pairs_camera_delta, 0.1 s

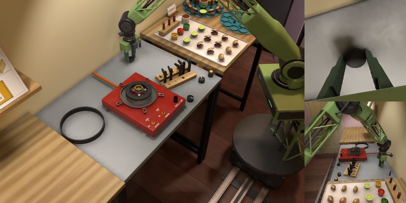R -122 -236 1841, -1 69 72, 61 -57 55, 45. Base. Camera 1998, 0 -69 -72

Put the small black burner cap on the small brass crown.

position x=+2 y=-7 z=-22 rotation rx=+0.0 ry=+0.0 rz=+0.1 grip=-6 | base forward=+0 left=+0 turn_left=+0.0
